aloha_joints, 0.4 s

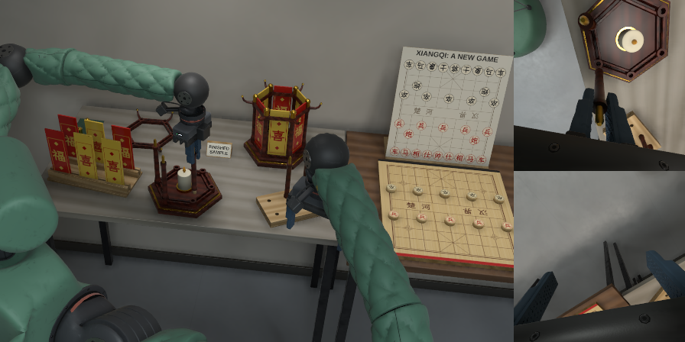R joints 151 79 -121 127 -64 106 -131, 498 -433 300, 0 0 -100, 0 100 0, 110. L joints 106 32 -91 110 105 -92 -12, 676 11 201, 0 -1 -100, 100 0 0, 15. Torso joints 461. Base. Camera -432 -790 1256, 68 37 -63, 51 -86 4
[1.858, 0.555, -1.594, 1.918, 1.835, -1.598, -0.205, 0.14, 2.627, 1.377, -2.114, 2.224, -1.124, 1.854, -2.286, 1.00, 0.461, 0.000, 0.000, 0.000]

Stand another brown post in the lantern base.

[1.837, 0.564, -1.603, 1.937, 1.815, -1.586, -0.199, 0.08, 2.627, 1.378, -2.114, 2.224, -1.125, 1.854, -2.286, 1.00, 0.461, 0.000, 0.000, 0.000]
